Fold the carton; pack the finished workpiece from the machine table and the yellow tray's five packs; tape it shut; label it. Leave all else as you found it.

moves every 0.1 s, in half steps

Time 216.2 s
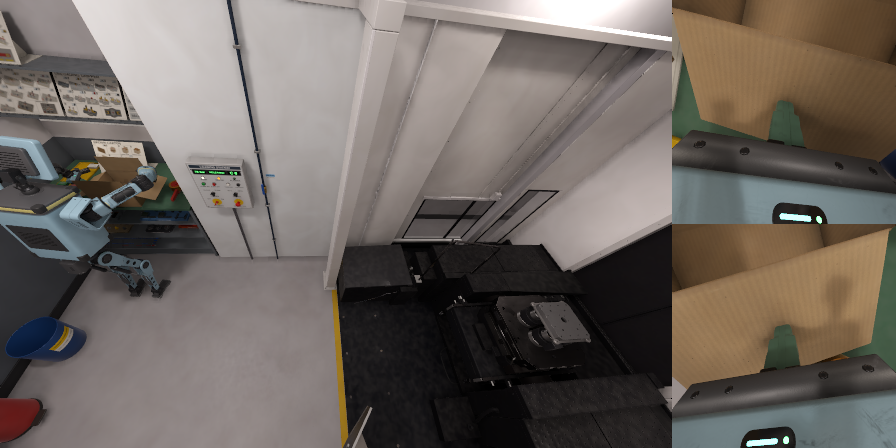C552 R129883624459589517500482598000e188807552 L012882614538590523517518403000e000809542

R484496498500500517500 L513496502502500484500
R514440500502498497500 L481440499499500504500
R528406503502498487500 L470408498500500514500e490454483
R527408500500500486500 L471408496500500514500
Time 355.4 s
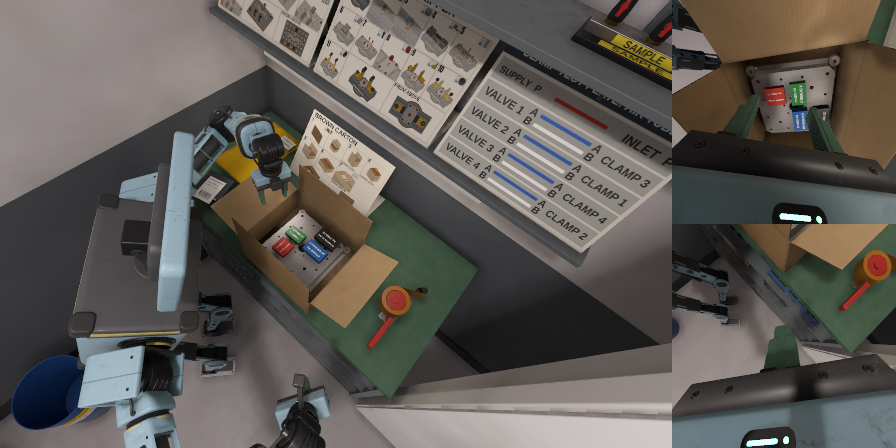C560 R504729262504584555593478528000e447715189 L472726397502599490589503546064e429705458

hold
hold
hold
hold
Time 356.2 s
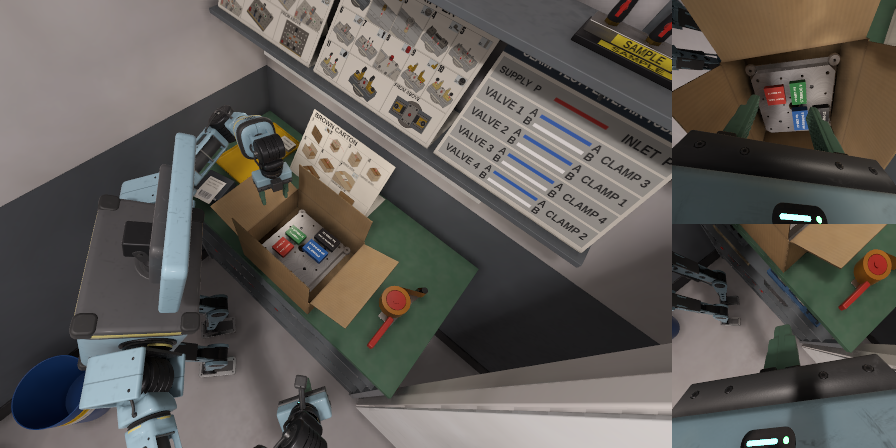C560 R505729262503584555593478528000e447715189 L472726397502599490589503546064e429705458

L509504586500498488500e431504535
L509504606500496488500
L509508606500496488500
L508512602500496490500
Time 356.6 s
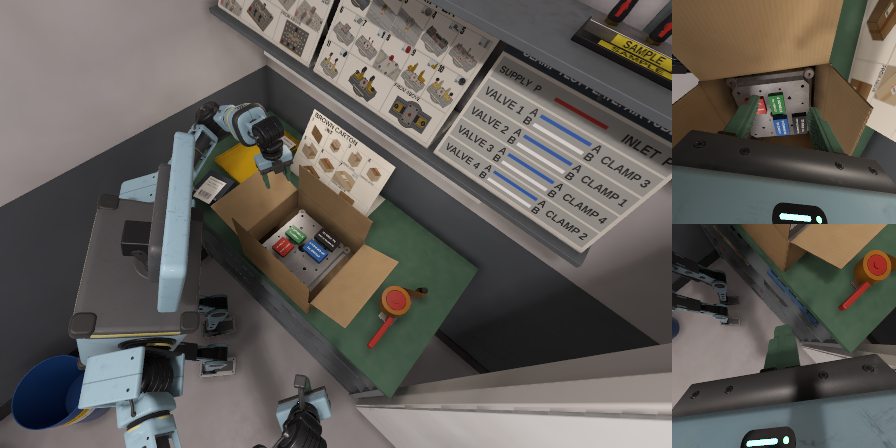C560 R504729262503584555593478528000e447715189 L474727417510599490588496548064e415709465

L506514601501494494500
L503520599501494496500
L501524599502494498500
L499530598500492500500
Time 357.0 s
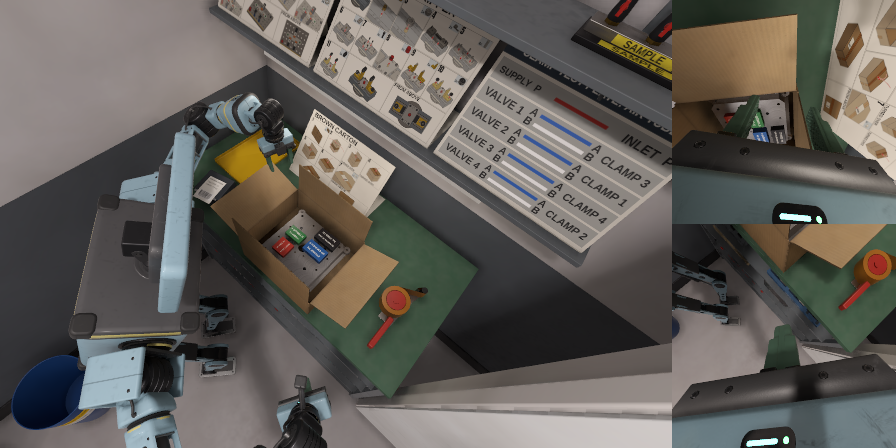C560 R505729262503584555593478528000e447715189 L475730436515598490586493551064e404714469

L499534596500492502500
L501538595500492502500
L500540593501490504500
L498544592499490504500
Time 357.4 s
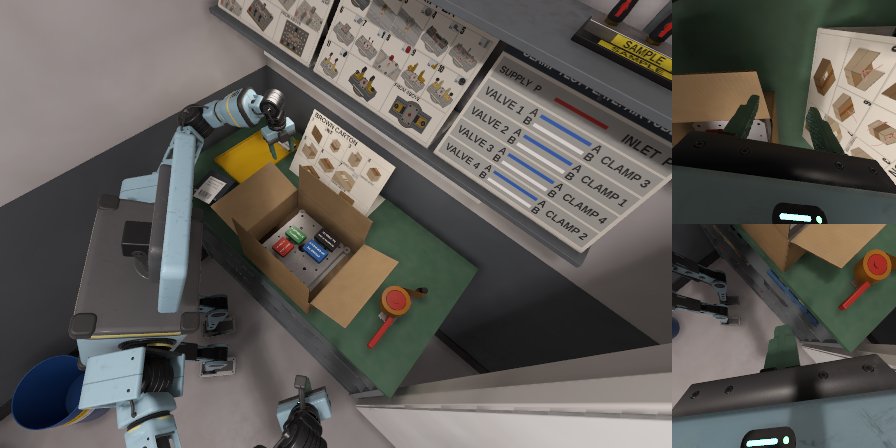C560 R505729262503584555593478528000e447715189 L476738457514599490583494556064e398717470

L498546590499490504500
L498548592501490504500
L500550589501490506500
L499552587501490506500e508502501
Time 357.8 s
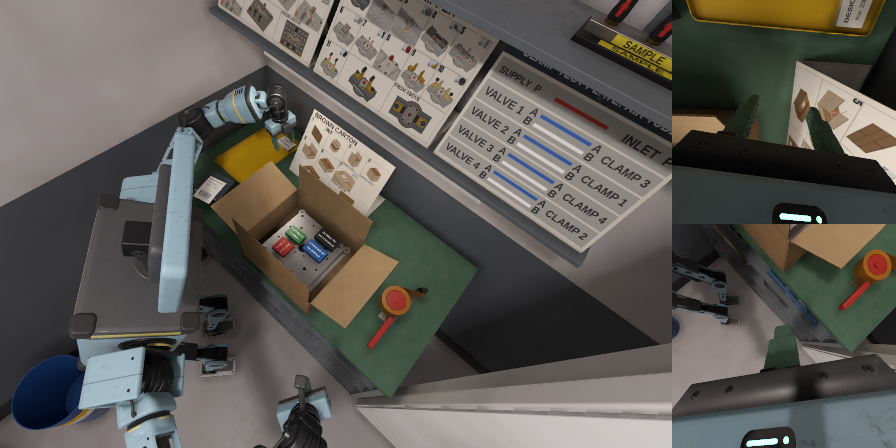C560 R505729262503584555593478528000e447715189 L475749479510599490578498563064e398720470

L497552588503490506500e514500500
L497550586503490506500
L497552586503490506500
L495554588505488505500
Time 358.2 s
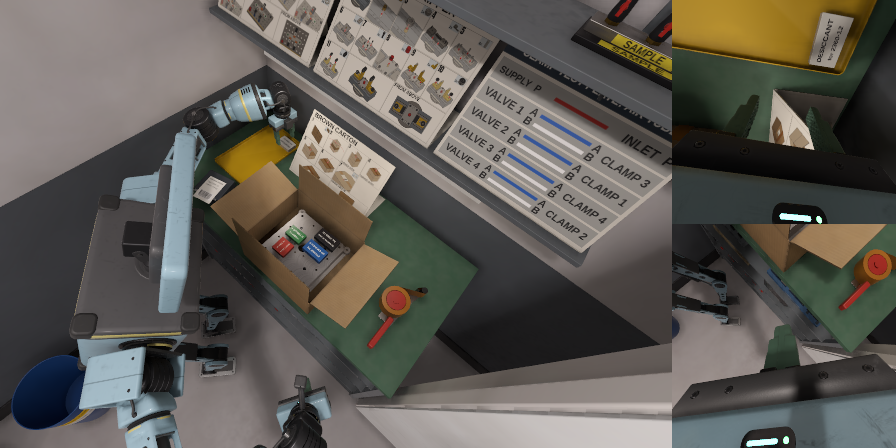C560 R505729262503584555593478528000e447715189 L475761498507599491573501569064e403720470

L495554586507488505500
L496548578507490505500
L497544572507492505500
L497534553507494505500
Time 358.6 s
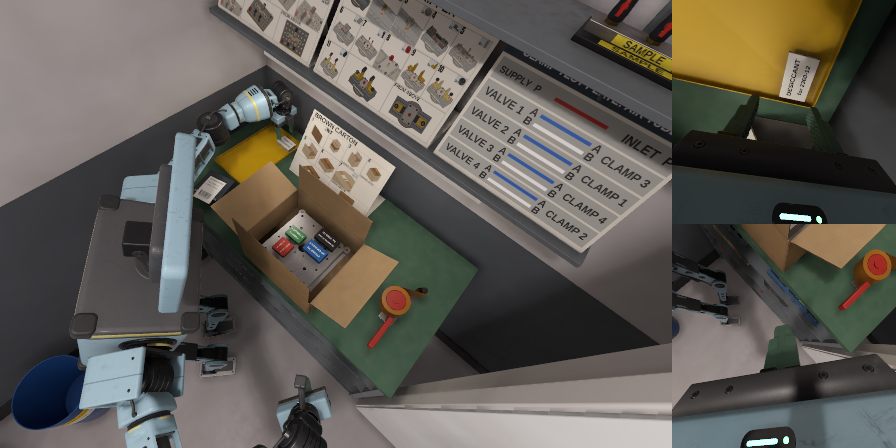C560 R505729262503584555593478528000e447715189 L473772516504600495567501574064e414722467

L500516524
hold
hold
hold
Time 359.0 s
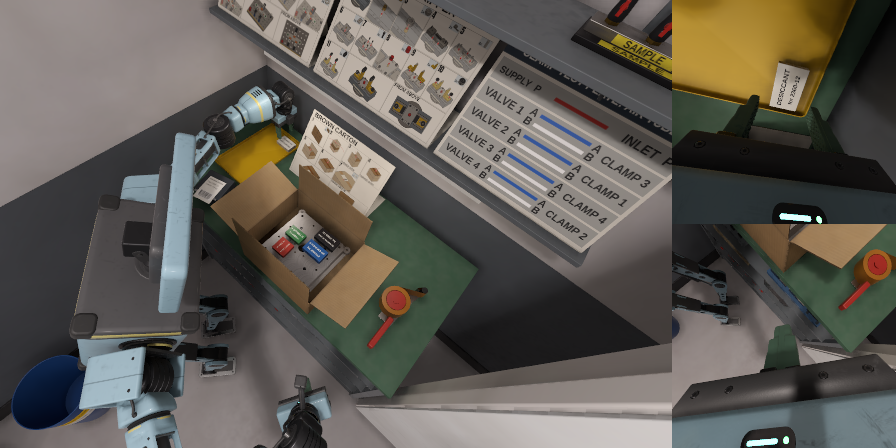C560 R505729262503584555593478528000e447715189 L473774519502600497566500575064e418723466

hold
hold
L502500500
hold
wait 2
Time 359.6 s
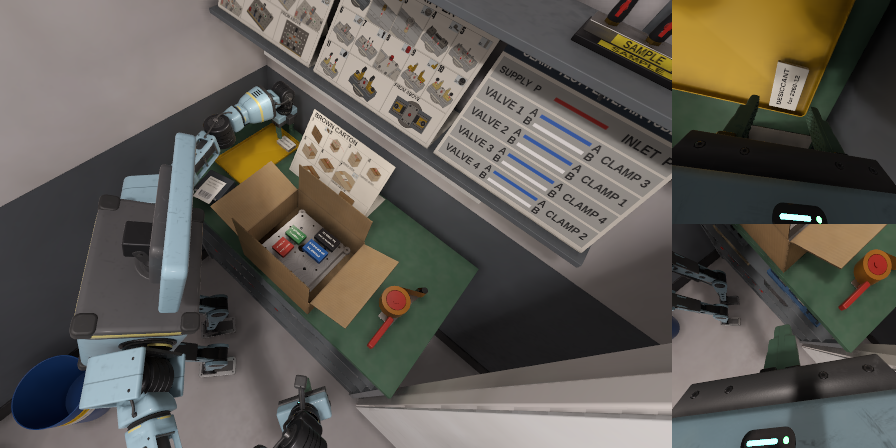C560 R505729262503584555593478528000e447715189 L474774519503600497566500575064e418723466

L500526500492500491506
L500552500483502483500
L496562503482502481500
L502558500487502482500
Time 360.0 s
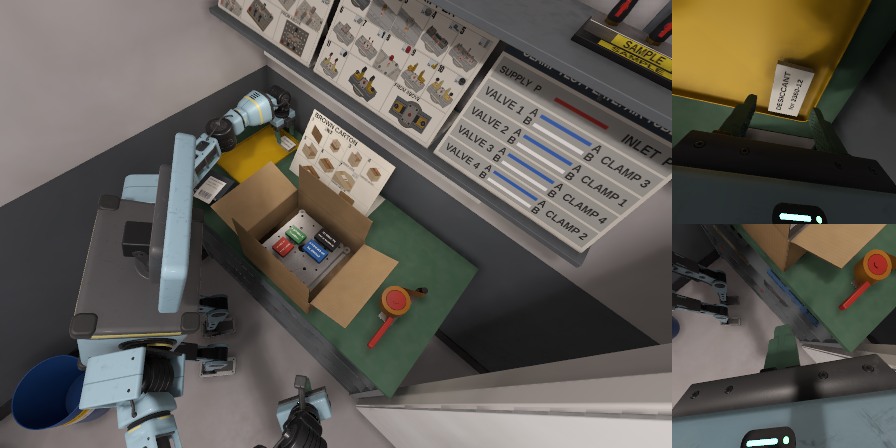C560 R505729262503584555593478528000e447715189 L474783519512599488567501574070e419727465

L502554498492500489500
L503548495495500495500
L504528497
L500510498
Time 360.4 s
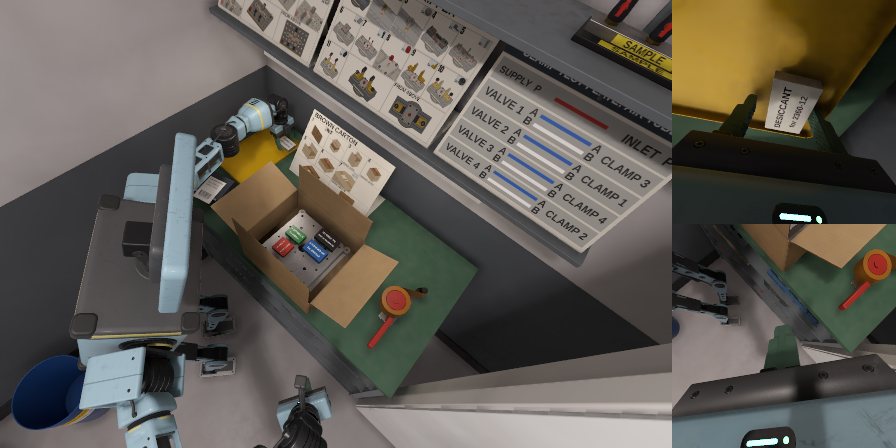C560 R505729262503584555593478528000e447715189 L474792519518597484567500574070e422732463

hold
L498500500500500500470
hold
hold
